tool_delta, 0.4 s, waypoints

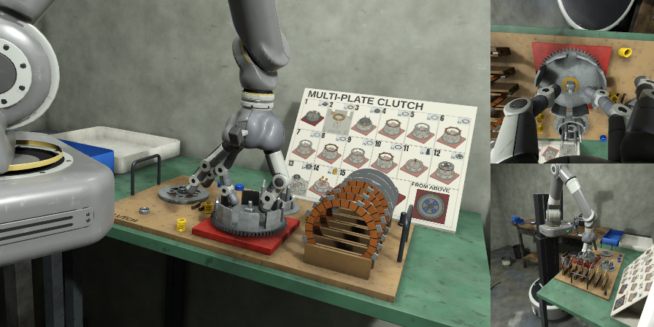R 28 280 810, 0 100 0, -90 0 43, 42, tips 0 -33 177, 30 114 165, 0 32 179, -30 113 166. Camera 360, 2 25 97, 100 -7 0

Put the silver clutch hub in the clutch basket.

R486500453500500511538t500481499i500511491m500519499r500512491
